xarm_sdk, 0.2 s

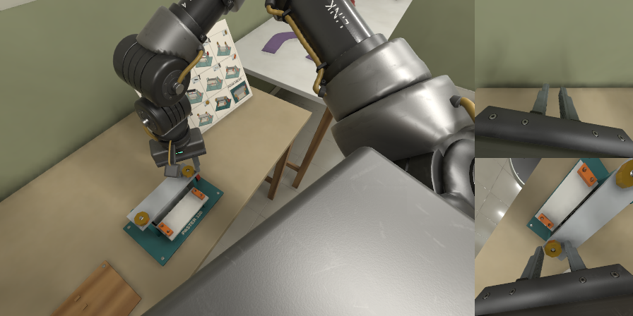R 421 -111 929, 1 -1 -100, 28 96 -1, 41. L 616 422 990, 81 7 -58, 9 -100 0, 21. Base. Camera 108 -43 1390, 47 -35 -81, -59 -80 0
right.set_servo_cartesian([420.8, -111.4, 928.7, -179.5, 0.6, 163.7])
right.set_gripper_position(317)
left.set_servo_cartesian([615.7, 421.9, 990.2, -179.7, -54.9, 4.7])
left.set_gripper_position(161)
base.move(0.0, 0.0, 0.0)

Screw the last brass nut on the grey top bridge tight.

right.set_servo_cartesian([420.7, -111.3, 928.7, -179.6, 0.6, 164.8])
left.set_servo_cartesian([615.9, 421.6, 990.1, -179.7, -54.9, 4.7])
base.move(0.1, 0.0, 0.0)
